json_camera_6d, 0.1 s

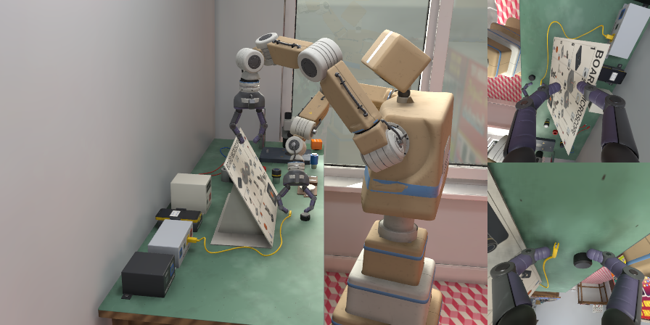R 184 176 1873, -1 99 -15, 100 1 2, 54, tips 0 -36 134, 0 35 134. L 15 -71 1614, -1 95 32, -99 3 -12, 25, tips 0 21 146, 0 -21 146. Base. Camera 785, 1 -94 -33
{"right": {"position": [0.184, 0.176, 1.873], "rotation": [-0.022, 0.151, 0.988, 1.000, 0.015, 0.020], "gripper": 0.054, "thumb": [0.000, -0.036, 0.134], "index": [0.000, 0.035, 0.134]}, "left": {"position": [0.015, -0.071, 1.614], "rotation": [0.123, 0.322, -0.939, -0.992, 0.032, -0.119], "gripper": 0.025, "thumb": [0.000, 0.021, 0.146], "index": [0.000, -0.021, 0.146]}, "base": [0.000, 0.000, 0.000]}

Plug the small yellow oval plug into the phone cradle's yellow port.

{"right": {"position": [0.183, 0.179, 1.875], "rotation": [-0.030, 0.150, 0.988, 1.000, 0.011, 0.028], "gripper": 0.054, "thumb": [0.000, -0.036, 0.134], "index": [0.000, 0.035, 0.134]}, "left": {"position": [0.015, -0.071, 1.614], "rotation": [0.123, 0.322, -0.939, -0.992, 0.031, -0.119], "gripper": 0.025, "thumb": [0.000, 0.021, 0.146], "index": [0.000, -0.021, 0.146]}, "base": [0.000, 0.000, 0.000]}
